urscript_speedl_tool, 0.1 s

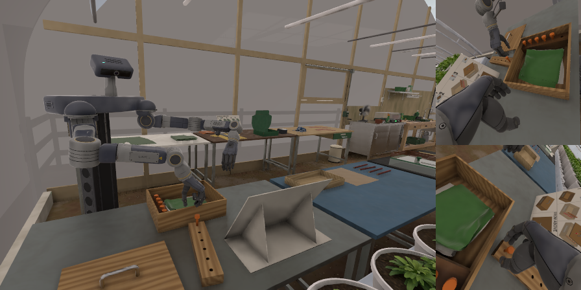R -101 463 855, -16 98 -7, 89 18 43, 34, tips 14 22 124, 24 71 125, 7 71 125, -10 40 66, -22 39 60. L 62 391 1152, -1 100 0, 30 0 95, 58, tips 15 -10 124, 21 -83 125, 4 -84 125, -13 -84 122, -28 -85 109. Base. Camera 589, 1 23 97, 100 -3 0

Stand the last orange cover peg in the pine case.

speedl(in_tool([-0.065, 0.049, 0.069, 0.00, 0.00, 0.00]), a=5) # right
rq_move(164) # right
set_thumb([0.000, 0.000, 0.000]) # right
set_index([0.000, 0.000, 0.000]) # right
set_middle([0.000, 0.000, 0.000]) # right
set_ring([0.000, 0.000, 0.000]) # right
set_little([0.000, 0.000, 0.000]) # right
speedl(in_tool([-0.004, 0.001, 0.002, 0.00, 0.00, 0.00]), a=5) # left
rq_move(99) # left
set_thumb([0.000, 0.000, 0.000]) # left
set_index([0.000, 0.000, 0.000]) # left
set_middle([0.000, 0.000, 0.000]) # left
set_ring([0.000, 0.000, 0.000]) # left
set_little([0.000, 0.000, 0.000]) # left
set_base([0.000, 0.000, 0.00])
